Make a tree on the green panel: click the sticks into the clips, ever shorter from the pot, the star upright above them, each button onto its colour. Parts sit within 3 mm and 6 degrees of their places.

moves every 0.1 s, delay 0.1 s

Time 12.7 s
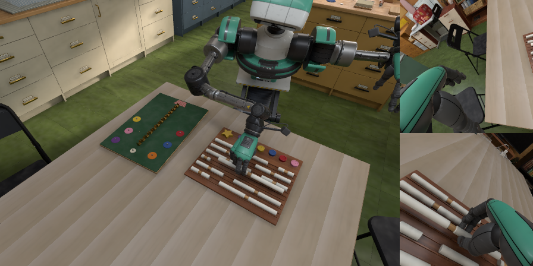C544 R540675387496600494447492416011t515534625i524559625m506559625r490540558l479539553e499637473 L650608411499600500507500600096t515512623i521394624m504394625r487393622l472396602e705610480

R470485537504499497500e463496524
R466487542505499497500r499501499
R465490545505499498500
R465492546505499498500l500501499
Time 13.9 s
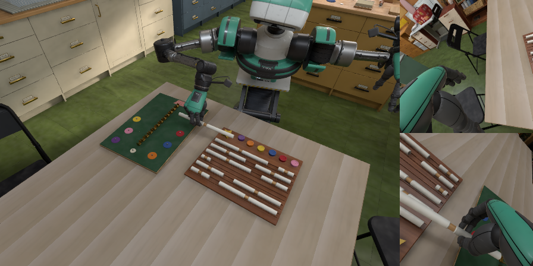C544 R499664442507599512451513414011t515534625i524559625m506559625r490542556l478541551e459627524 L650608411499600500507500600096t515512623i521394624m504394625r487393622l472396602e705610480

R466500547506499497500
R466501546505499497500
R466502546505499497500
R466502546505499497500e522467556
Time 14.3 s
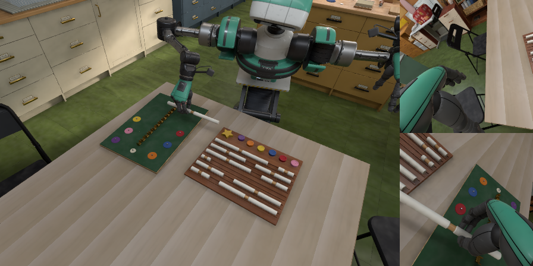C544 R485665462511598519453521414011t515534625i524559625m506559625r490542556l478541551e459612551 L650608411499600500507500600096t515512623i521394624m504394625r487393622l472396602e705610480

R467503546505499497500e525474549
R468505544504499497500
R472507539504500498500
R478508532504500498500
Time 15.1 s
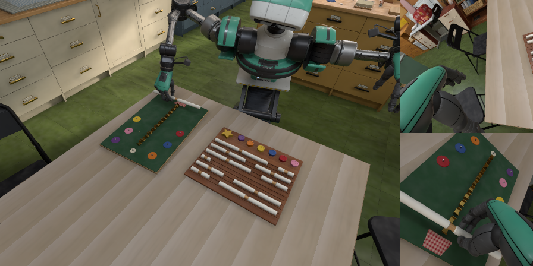C544 R466670491517594529457534416011t515534625i524559625m506559625r490542556l478541551e475596579 L650608411499600500507500600096t515512623i521394624m504394625r487393622l472396602e705610480

hold
R500500500
hold
R500506502500500499500
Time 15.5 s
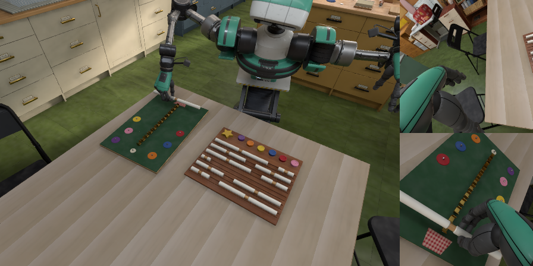C544 R465670491517594530457534417011t515534625i524559625m506559625r490542556l478541551e475596579 L650608411499600500507500600096t515512623i521394624m504394625r487393622l472396602e705610480

R501517504
R501522505500501498500
R501517503
R500511500
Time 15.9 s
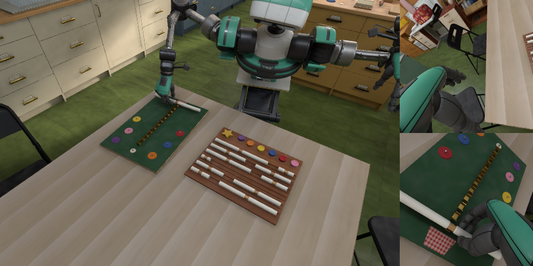C544 R466677492519594530457535417011t515534625i524559625m506559625r490542556l478541551e475596579 L650608411499600500507500600096t515512623i521394624m504394625r487393622l472396602e705610480

R500508500
R500506500
hold
hold
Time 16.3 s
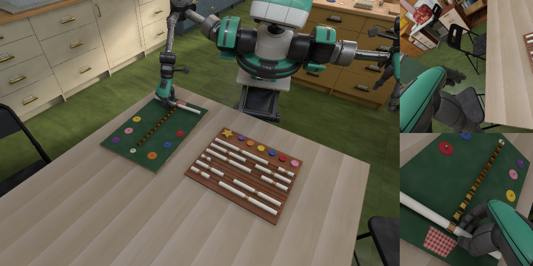C544 R466680492519594530457535417011t515534625i524559625m506559625r490542556l478541551e474596577 L650608411499600500507500600096t515512623i521394624m504394625r487393622l472396602e705610480

hold
Rt501508498i499496499m500497499
Rt500499500i500499500m500499500
Ri500501500m500501500
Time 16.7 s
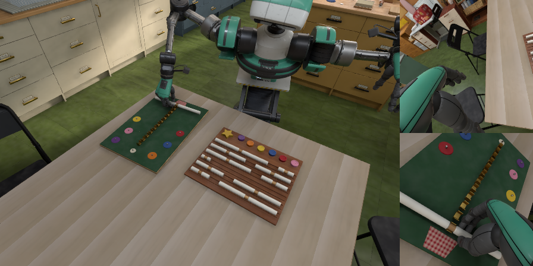C544 R466680492519594530457535417011t515533625i524560625m507560625r490542556l478541551e474596577 L650608411499600500507500600096t515512623i521394624m504394625r487393622l472396602e705610480

Rt500499500i500502500m500502500
R500500500t500499500i500503500m500503500
hold
Ri500501500
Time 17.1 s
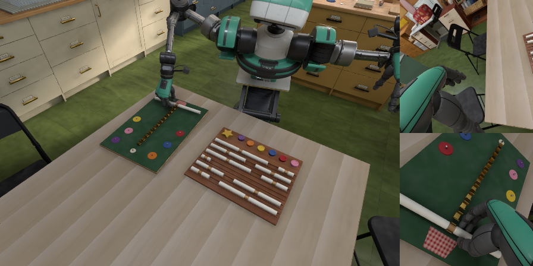C544 R466680492519594530457535417016t515531625i524562626m507562625r490542556l478541551e474596577 L650608411499600500507500600096t515512623i521394624m504394625r487393622l472396602e705610480

Rt500499500r500499502l500499501
R500499500l501497503
R500497500r500499506l501499505
R500493500l501499504
R501489501
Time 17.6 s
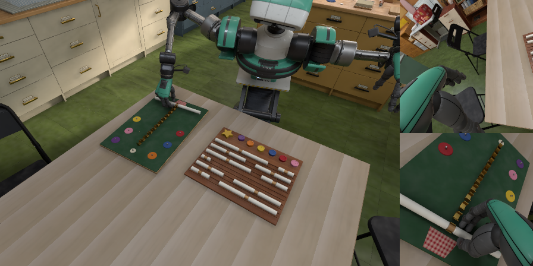C544 R466680492519594530457535417017t515531625i524563626m507563625r490541560l479539555e474596577 L650608411499600500507500600096t515512623i521394624m504394625r487393622l472396602e705610480

R501485496499500501500r500500502l500500502
R502483486498500501500r500500502l500500502e496506497
R508483476497500502500r500500502e490510490
R516483466496501503500r500500502l500500502e484513482
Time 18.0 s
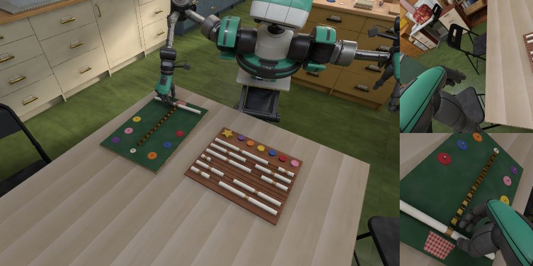C544 R466673488518594528456533416017t515530625i524563626m507563625r490541564l479539558e474596578 L650608411499600500507500600096t515512623i521394624m504394625r487393622l472396602e705610480

R525485461496501503500r500500502
R531487458495501503500
R535490458495501503500
R536493458495501503500
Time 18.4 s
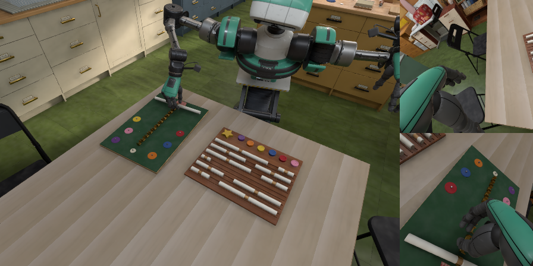C544 R477667471513597521454525415017t515530625i524563626m507563625r490541566l478539559e466603567 L650608411499600500507500600096t515512623i521394624m504394625r487393622l472396602e705610480

R537495459495501503500
R538496460494501504500
R540497460494501504500
R541498460495501503500e500535436
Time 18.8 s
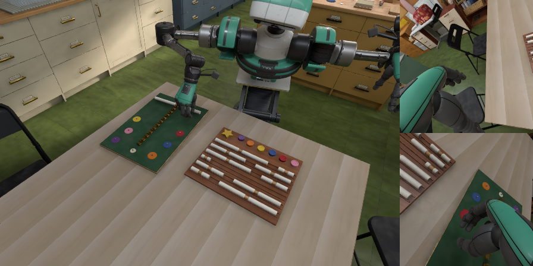C544 R493666453509599513451516414017t515530625i524563626m507563625r490541566l478539559e458616546 L650608411499600500507500600096t515512623i521394624m504394625r487393622l472396602e705610480

R541500461495501503500e508530435
R542501462495501504500
R543503464495501504500
R544503465494501503500
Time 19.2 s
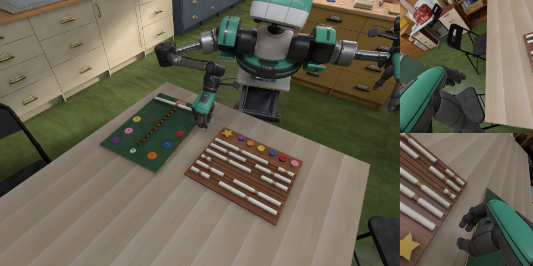C544 R510666436504600506449508414017t515530625i524563626m507563625r490541566l478539559e461630518 L650608411499600500506500600096t515512623i521394624m504394625r487393622l472396602e705610480

R544505467494501503500
R544507470494501503500e531512453
R541509476495501503500e529508462
R534511485495501503500
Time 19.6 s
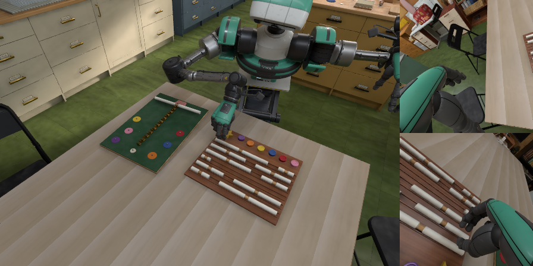C544 R528668422499600499447498415017t515530625i524563626m507563625r490541566l478539559e473637496 L650608411499600500507500600096t515512623i521394624m504394625r487393622l472396602e705610480

R524511494495501503500
R514510502496501502500
R507506504
R502503503
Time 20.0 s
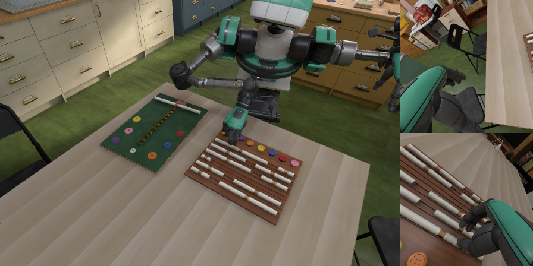C544 R537673420495600493446491416017t515530625i524563626m507563625r490541566l478539559e481640488 L650608411499600500507500600096t515512623i521394624m504394625r487393622l472396602e705610480

hold
hold
hold
R501508500t500499500i500502500m500501500
R501516499500500501500
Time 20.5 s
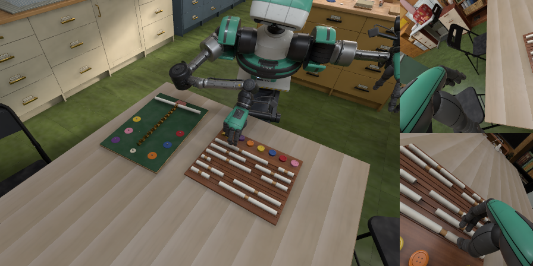C544 R538673420496600493446491416017t515530625i524563626m507563625r490541566l478539559e481641488 L650608411499600500507500600096t515512623i521394624m504394625r487393622l472396602e705610480

R501519499m500501500
R500517500
R500514501
R500509500
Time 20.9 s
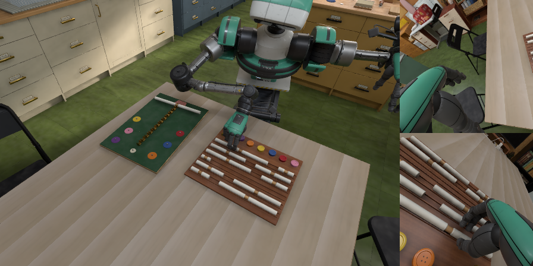C544 R538681420495600493446491416020t515530625i524565626m507564625r490541566l478539559e481644489 L650608411499600500507500600096t515512623i521394624m504394625r487393622l472396602e705610480

R500505500
hold
hold
Rt501499500
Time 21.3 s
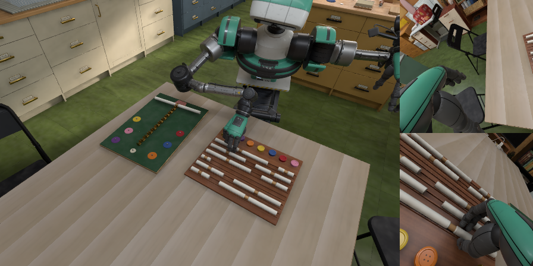C544 R538683420495600493446491416019t514530625i524565626m507564625r490541566l478539559e481645490 L650608411499600500507500600096t515512623i521394624m504394625r487393622l472396602e705610480

Rt501504500i500496500m500497500
Rt501506500i500494500m500495500
Rm500495500
R499502500500500500500t500507500i500494500m500495500
Rt500508499i499499500m499500500
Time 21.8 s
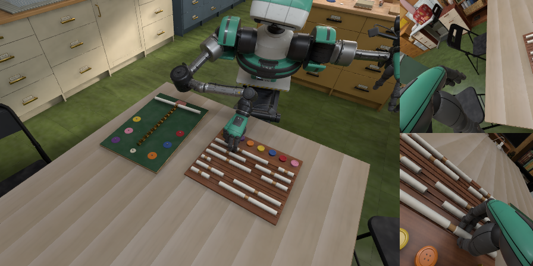C544 R538683420495600493447491416014t515531625i524560626m507560626r490541566l478539559e481645490 L650608411499600500507500600096t515512623i521394624m504394625r487393622l472396602e705610480

Rt500506498i499497499m500498499
Rt501510497i499495498m500496498
Rt502515495i499492497m500493497r500500497l501501498
Rt502518494i498490497m499492497
R499499500i498491497r500500497l501501497
R499495500r500500497
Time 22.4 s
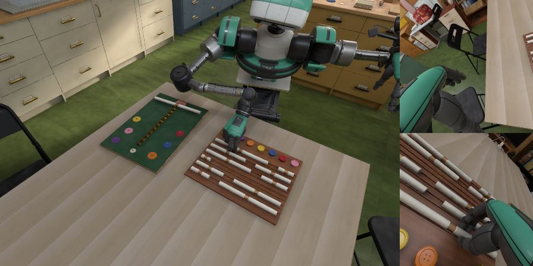C544 R538683420495600493447491416011t515533625i524559626m507559625r490541564l479540558e481645490 L650608411499600500507500600096t515512623i521394624m504394625r487393622l472396602e705610480

R500489500l500500498e498493497
R499484500r500500497l500500498
R493481501501499499500
R485479503503499498500r500501497l500501498
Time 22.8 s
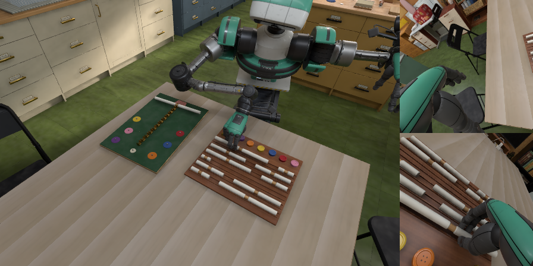C544 R538679420495600493446491416010t514534625i524559626m506559626r490541561l479540555e481643489 L650608411499600500507500600096t515512623i521394624m504394625r487393622l472396602e705610480

R474480510504499498500
R465483519504499498500r500501497l500501498
R459487527505499497500e469485539
R457489531506499497500e469482546
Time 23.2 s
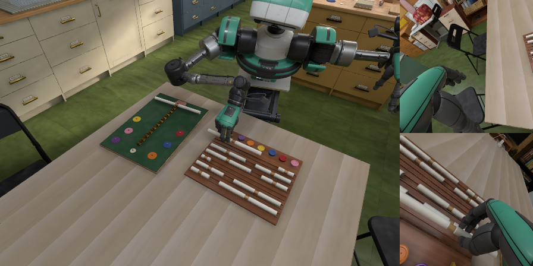C544 R528671424498600497447497415010t514534625i524559626m506559626r490542558l478541553e473639496 L650608411499600500507500600096t515512623i521394624m504394625r487393622l472396602e705610480

R457492532506499497500r499501499l500501499e471482552
R457495534505499497500e476479556
R457497535505499497500
R458497535506499497500
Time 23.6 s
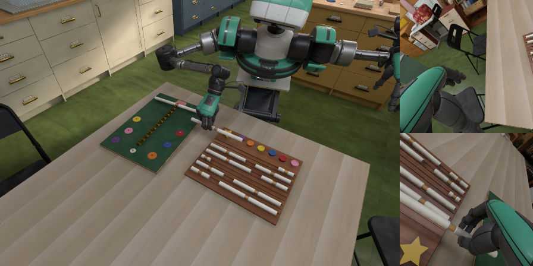C544 R510668438503600505449506414010t514534625i524559626m506559626r490542556l478542551e461631518 L650608411499600500507500600096t515512623i521394624m504394625r487393622l472396602e705610480

R458498535506499496500
R459499535505499496500
R459501536505499497500
R459502536506498497500
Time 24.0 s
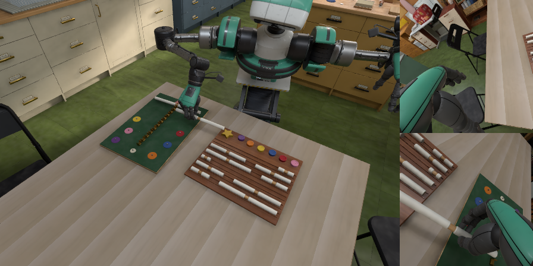C544 R492667454508599513451515414010t514534625i524559626m506559626r490542556l478542551e458618544 L650608411499600500507500600096t515512623i521394624m504394625r487393622l472396602e705610480

R460503537505499497500e517471547
R461505537505499497500
R463506537505499497500
R465508536505499497500
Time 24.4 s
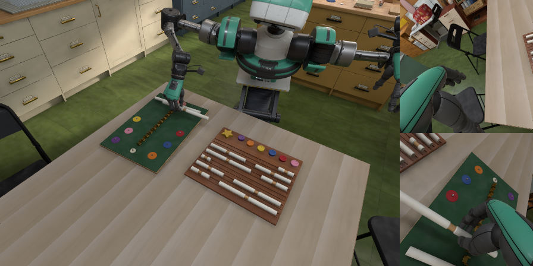C544 R475668470512597520453523415010t514534625i524559626m506559626r490542556l478542551e464605564 L650609411499600500507500600096t515512623i521394624m504394625r487393622l472396602e705610479

R473510531505499497500
R481510525505499497500
R489509517504499498500
R496508510503500499500t501516495m500492496
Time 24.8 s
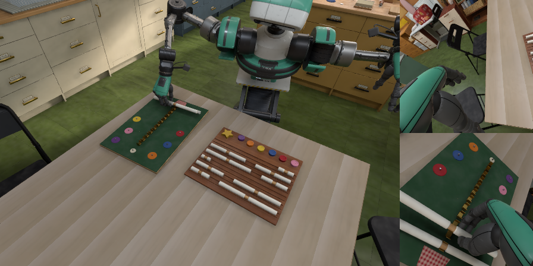C544 R464672484516595527456532416010t514534625i524559626m506559626r490542556l478542551e471598573 L650608411499600500507500600096t515512623i521394624m504394625r487393622l472396602e705610479

R499504505
hold
hold
hold
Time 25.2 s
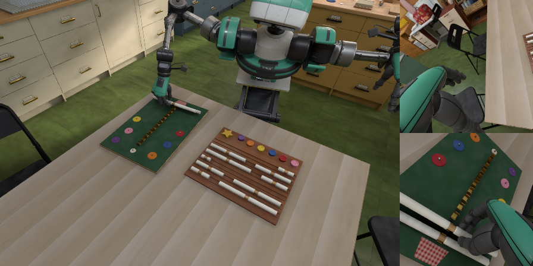C544 R463674487517594530456534417010t514534625i524559626m507559625r490542556l478542551e471598574 L650608411499600500507500600096t515512623i521394624m504394625r487393622l472396602e705610479

R500504499500500499500
R500508498500501499500
R500510499
R500510500
R501509500
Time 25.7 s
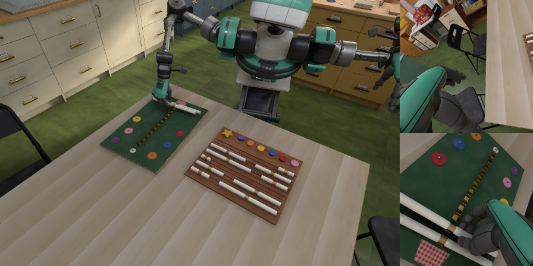C544 R463677486518594530456535417010t514534625i524559626m507559625r490542556l478542551e470598573 L650608411499600500507500600096t515512623i521394624m504394625r487393622l472396602e705610479

R501508500
hold
R500501500
hold
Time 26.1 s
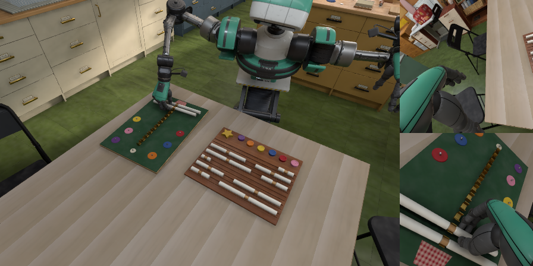C544 R463680486518594530456535417010t514534625i524559626m507559625r490542556l478542551e470598572 L650608411499600500507500600096t515512623i521394624m504394625r487393622l472396602e705610479

hold
Rt501508498i499496499m499496499
Rt501500500i500501500m500499500
Rt500499500m500501500
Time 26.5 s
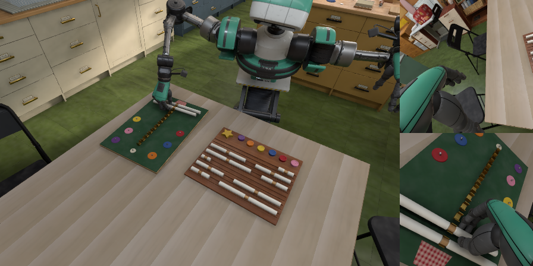C544 R463680486518594530456535417011t514533625i524559626m506559626r490542556l478542551e470598572 L650608411499600500507500600096t515512623i521394624m504394625r487393622l472396602e705610479

Rt500499500i500502500m500502500
Rt500499500i500502500m500503500
Rt500498500i500503500m500503500
Rt500497500
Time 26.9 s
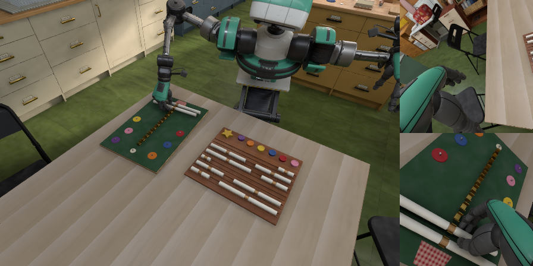C544 R463680486518594530456535417016t514531625i524561626m507562626r490542556l478542551e470598572 L650608411499600500507500600096t515512623i521394624m504394625r487393622l472396602e705610479

Rt500499500r500500503l500498503
R500500500
Rm500499500r500499504l500500503
R500499500t501501499r500500504l501499504
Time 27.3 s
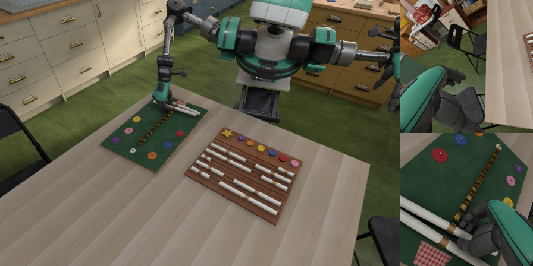C544 R463680486518594530456535417019t514530625i524563626m507563626r490542559l478540554e470598572 L650608411499600500507500600096t515512623i521394624m504394625r487393622l472396602e705610479

R500497500
R500493500r500499505
R500489501l500500502
R502485497499500500500
